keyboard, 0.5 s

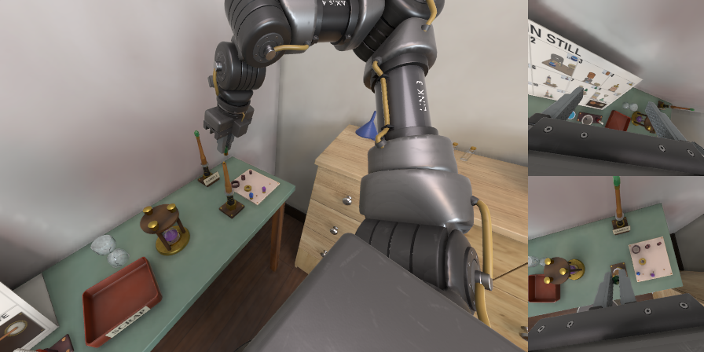R -108 241 422, -31 92 25, 62 0 79, 12. L -551 164 8, -22 78 59, 51 -43 75, 110. Base. Head -42 39. Camera 493, 0 63 77, 100 0 0

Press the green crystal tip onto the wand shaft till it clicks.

R> a7 f2 s4 q1 x12
